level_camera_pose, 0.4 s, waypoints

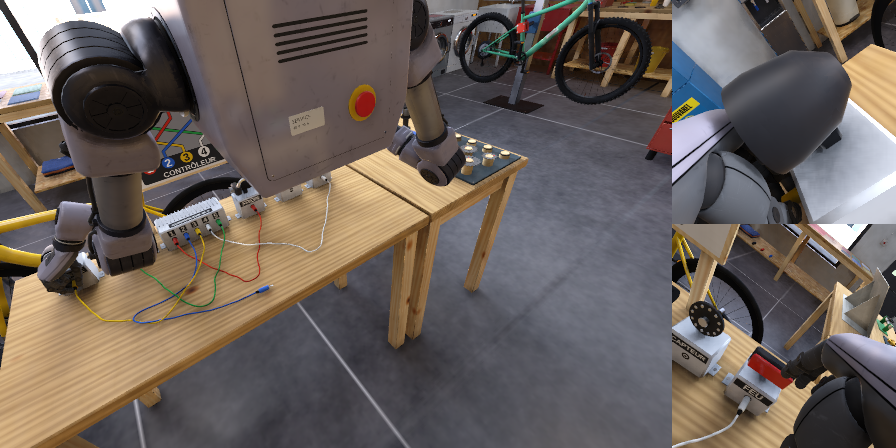R -30 458 990, -2 100 -2, -58 0 82, 96, tips 15 -12 123, 26 106 124, 5 106 125, -16 106 122, -40 102 103. L -781 626 563, 0 100 2, 80 -1 60, 7, tips 14 -37 124, 22 -60 126, 5 -58 125, -12 -43 56, -28 -40 51. Base. Camera 672, -5 63 77, 100 7 0
R492614498498600498442500582096t500500500i500500500m500500500r500500500l500500500 L305657391500600502580499560007t500500500i500500500m500500500r500500500l500500500 B500500500

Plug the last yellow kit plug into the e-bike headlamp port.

R493614497 L305657390500600502580499560010t500502500i500497500m500497500l500501501
